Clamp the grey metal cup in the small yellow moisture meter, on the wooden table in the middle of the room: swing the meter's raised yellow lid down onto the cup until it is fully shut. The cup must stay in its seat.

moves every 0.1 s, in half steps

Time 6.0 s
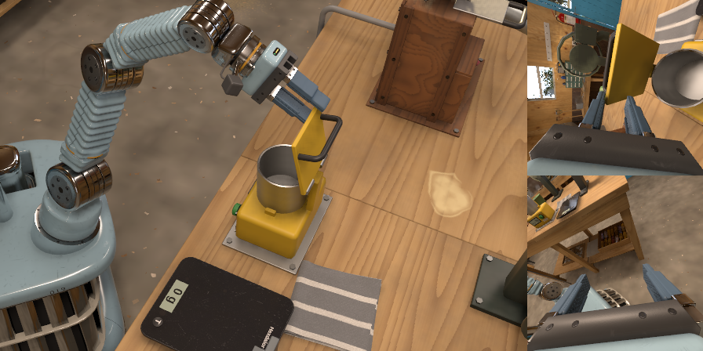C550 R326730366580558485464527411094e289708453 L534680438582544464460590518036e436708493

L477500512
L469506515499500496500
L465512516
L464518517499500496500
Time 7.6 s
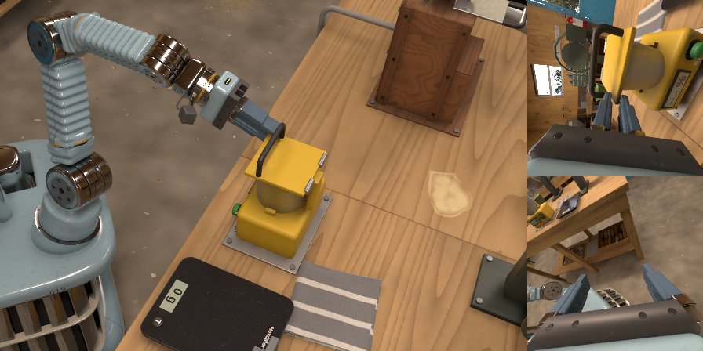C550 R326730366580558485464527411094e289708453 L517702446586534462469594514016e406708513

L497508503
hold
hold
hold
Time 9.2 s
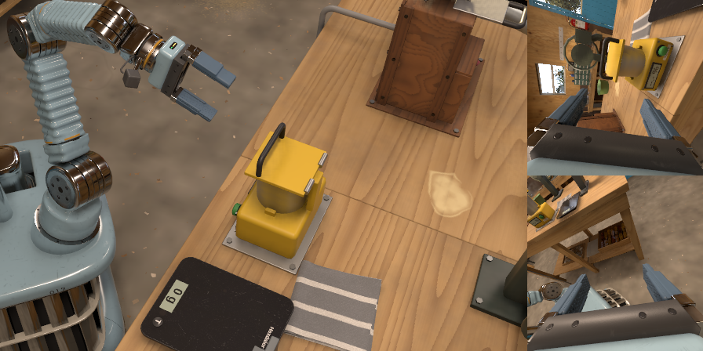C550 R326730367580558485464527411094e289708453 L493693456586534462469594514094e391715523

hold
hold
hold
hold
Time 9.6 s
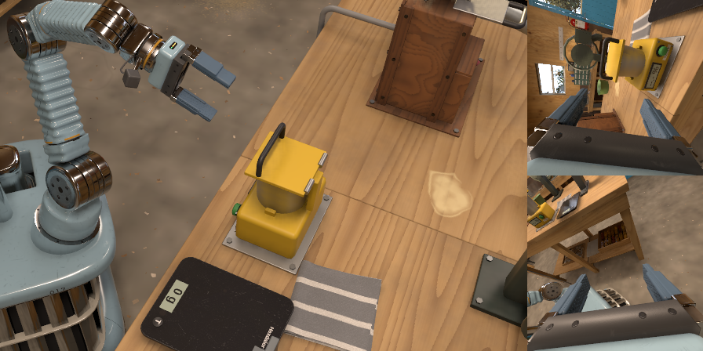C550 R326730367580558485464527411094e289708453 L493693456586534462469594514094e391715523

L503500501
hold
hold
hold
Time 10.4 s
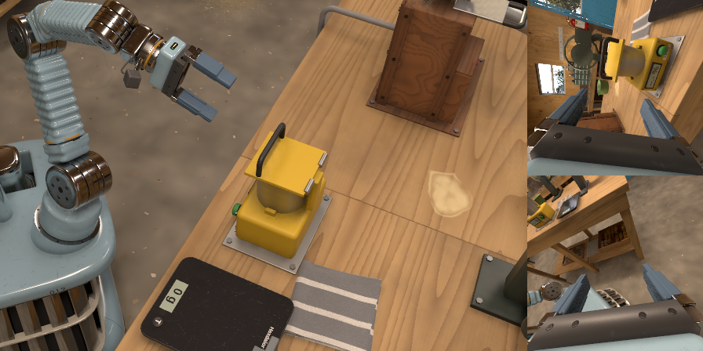C550 R326730367580558485464527411094e289708453 L493693456586534462469594514094e391715523

hold
hold
hold
hold
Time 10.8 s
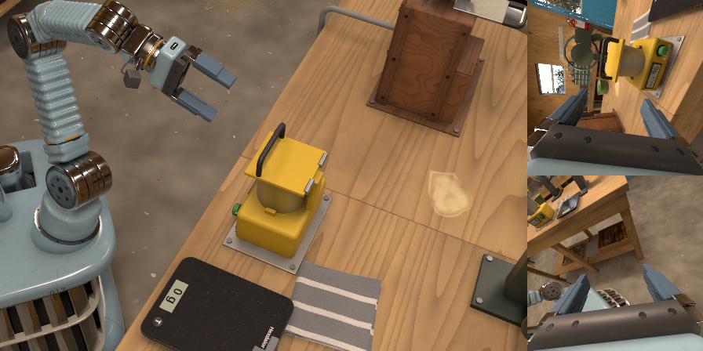C550 R326730367580558485464527411094e289708453 L493693456586534462469594514094e391715523

hold
hold
hold
hold
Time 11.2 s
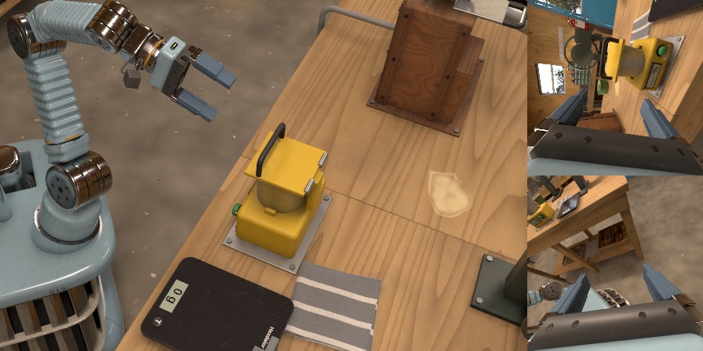C550 R326730367580558485464527411094e289708453 L493693456586534462469594514094e391715523

done
